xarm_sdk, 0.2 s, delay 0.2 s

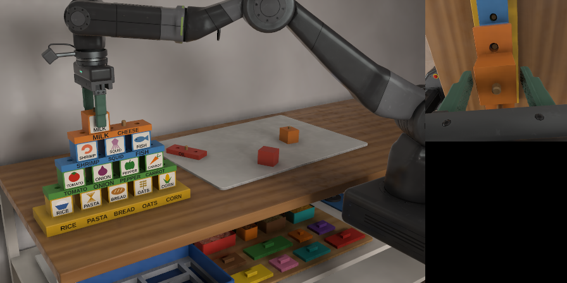R 490 596 233, -1 1 -100, 100 0 -1, 60. Base. Camera -519 956 541, 78 -53 -33, -55 -83 1
arm.set_servo_cartesian([490.0, 595.8, 232.5, -179.5, -0.5, 89.7])
arm.set_gripper_position(466)
base.move(0.0, 0.0, 0.0)

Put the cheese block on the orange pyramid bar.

arm.set_servo_cartesian([494.4, 574.2, 279.4, -179.5, -0.4, 87.2])
base.move(0.0, -0.2, 0.0)
